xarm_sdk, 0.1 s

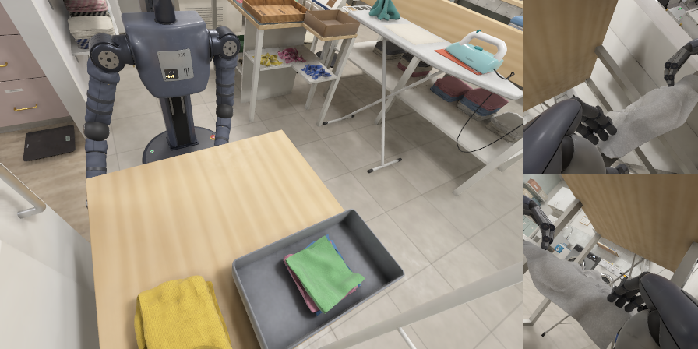R 525 -297 443, 62 49 -61, 48 38 79, 66, tips 15 6 124, 21 87 126, 4 87 125, -12 88 122, -28 90 109. L 517 -72 457, 60 -51 -62, -47 40 -79, 40, tips 15 -19 124, 21 -74 125, 4 -74 125, -12 -75 121, -28 -77 109. Base. Camera 1082 -160 1389, -52 36 -77, 44 89 12
right.set_servo_cartesian([525.1, -297.0, 443.4, 127.8, 0.0, 128.2])
right.set_gripper_position(585)
right.move_thumb(15.1, 6.3, 124.4)
right.move_index(20.6, 87.2, 125.8)
right.move_middle(3.8, 87.4, 125.3)
right.move_ring(-12.4, 87.6, 121.7)
right.move_little(-27.9, 90.0, 108.9)
left.set_servo_cartesian([517.3, -71.9, 456.6, -128.2, 0.0, -130.2])
left.set_gripper_position(352)
left.move_thumb(15.3, -19.3, 124.1)
left.move_index(20.8, -74.1, 125.1)
left.move_middle(4.2, -74.0, 125.4)
left.move_ring(-12.2, -75.1, 121.5)
left.move_little(-27.7, -76.5, 109.1)
base.move(0.0, 0.0, 0.0)

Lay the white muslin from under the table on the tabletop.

right.set_servo_cartesian([526.5, -292.2, 443.9, 127.8, 0.0, 128.2])
right.set_gripper_position(583)
right.move_thumb(15.2, 6.1, 124.4)
right.move_index(20.6, 87.4, 125.8)
right.move_middle(3.8, 87.7, 125.3)
right.move_ring(-12.4, 88.0, 121.7)
right.move_little(-27.8, 90.1, 109.4)
left.set_servo_cartesian([517.8, -75.3, 458.0, -128.2, 0.0, -130.2])
left.set_gripper_position(350)
left.move_index(20.9, -74.4, 125.2)
left.move_middle(3.5, -73.7, 125.3)
left.move_ring(-12.2, -74.7, 121.4)
left.move_little(-27.6, -76.5, 109.0)
base.move(-0.1, 0.0, 0.0)
